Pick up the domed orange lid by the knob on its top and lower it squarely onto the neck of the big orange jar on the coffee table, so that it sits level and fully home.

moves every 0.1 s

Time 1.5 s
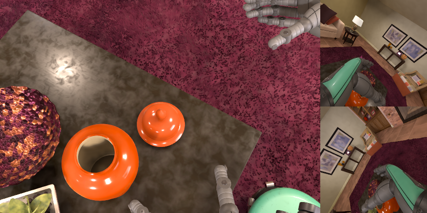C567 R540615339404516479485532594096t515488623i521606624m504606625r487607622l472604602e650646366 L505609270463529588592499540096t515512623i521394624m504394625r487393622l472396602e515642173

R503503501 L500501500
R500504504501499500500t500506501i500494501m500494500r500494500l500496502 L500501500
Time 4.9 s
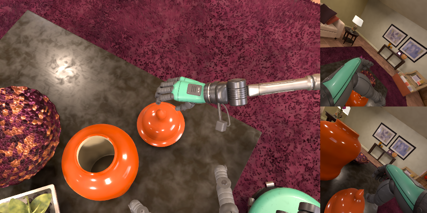C567 R505741355454589506413454519052t515514624i521581625m504580625r488581622l473583609e632703355 L505609270463530588592499540096t515512623i521394624m504394625r487393622l472396602e515642173

R498509501e497501499
R499506500501499499500e499499501
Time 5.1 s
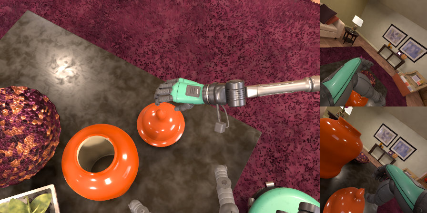C567 R504743356455589508413454516052t515514624i521581625m504580625r488581622l473583609e632704354 L505609270463529588592499540096t515512623i521394624m504394625r487393622l472396602e515642173

Re500497503
R500501500
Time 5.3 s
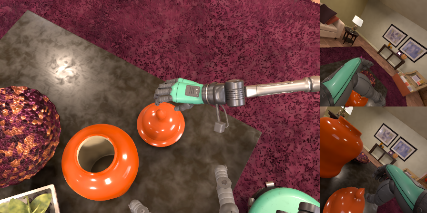C567 R504743356455589508412455516052t515514624i521581625m504580625r488581622l473583609e631704354 L505609270463529588592499540096t515512623i521394624m504394625r487393622l472396602e515641173

hold
hold
R498506500
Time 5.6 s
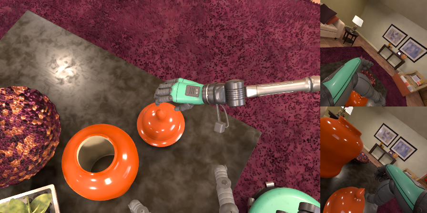C567 R504743356455589508412455516052t515514624i521581625m504580625r488581622l473583609e631704354 L505609270463529588592499540096t515512623i521394624m504394625r487393622l472396602e515642173

R495513499e496508494
R492523498e493517486
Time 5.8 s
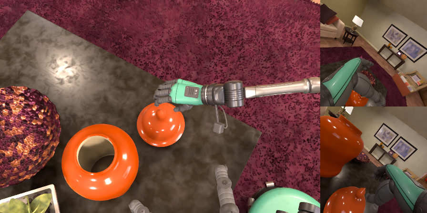C567 R503745355455589508412455516052t515514624i521581625m504580625r488581622l473583609e630706353 L505609270463529588592499540096t515512623i521394624m504394625r487393622l472396602e515642173

R491532499e490520482
R491535500e489517483
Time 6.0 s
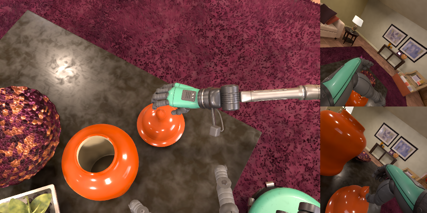C567 R502752355455589508412455516052t515514624i521581625m504580625r488581622l473583609e628711349 L505609270463529588592499540096t515512623i521394624m504394625r487393622l472396602e515642173

R492532501e490513486
R494525501
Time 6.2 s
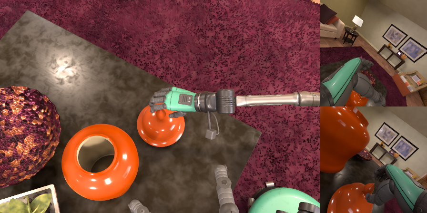C567 R500758355455589508412455516052t515514624i521581625m504580625r488581622l473583609e626714345 L505609270463529588592499540096t515512623i521394624m504394625r487393622l472396602e515642173

R496518501
R498511501
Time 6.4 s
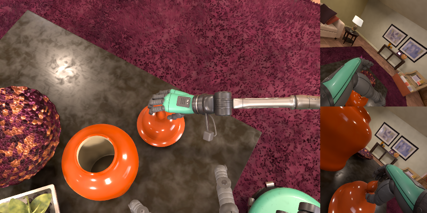C567 R499762356455589508412454516052t515514624i521581625m504580625r488581622l473583609e624715344 L505609270463529588592499540096t515512623i521394624m504394625r487393622l472396602e515642173

R499507500
hold
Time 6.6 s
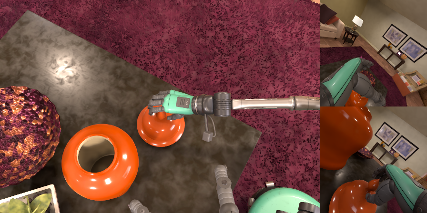C567 R499763356455589508412455516052t515514624i521581625m504580625r488581622l473583609e624716343 L505609270463529588592499540096t515512623i521394624m504394625r487393622l472396602e515642173

hold
hold
Rt500506500i500494500m500494500r500494500l500494500
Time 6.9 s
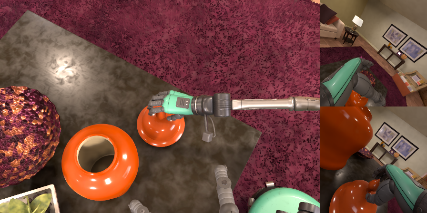C567 R499763355455589508412455516052t515514624i521580625m504580625r488581622l473583609e624716343 L505609270463529588592499540096t515512623i521394624m504394625r487393622l472396602e515642173

Rt500511500i500489500m500489500r500489500l500488500
Rt500512500i500488500m500488500r500488500l500488500
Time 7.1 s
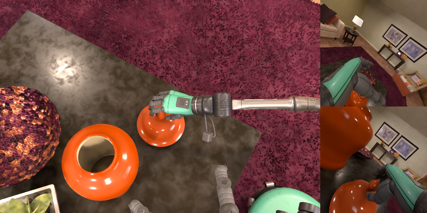C567 R499763355455589508412455516037t515521625i521573626m504573625r488573622l472574609e624716343 L505609270463529588592499540096t515512623i521394624m504394625r487393622l472396602e515642173

Rt500511500i500488500m500488500r500488500l500488500
Rt500507500i500495500m500496500r500494500l500495500
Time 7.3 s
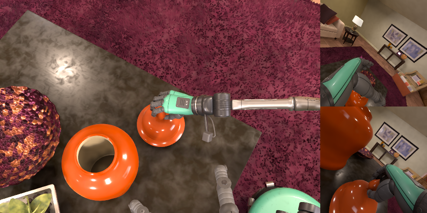C567 R499763355455589508412454516027t515525625i521567626m504568626r488566622l472568609e624716343 L505609270463529588592499540096t515512623i521394624m504394625r487393622l472396602e515642173

Rt500505498i500498499m500499499r500496500l500496500
Rt501513496i500495498m500497498
